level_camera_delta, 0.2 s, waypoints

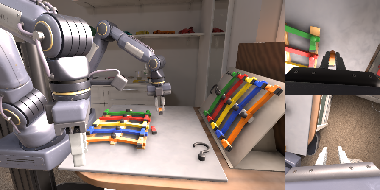R -129 205 297, 0 100 1, 22 1 -97, 31. L 81 292 783, 8 100 -1, 100 -8 -2, 17. Base. Camera 1190, -1 27 96, 100 2 0

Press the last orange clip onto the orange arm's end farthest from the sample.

R500500500 L450498467500502501483 B500500500
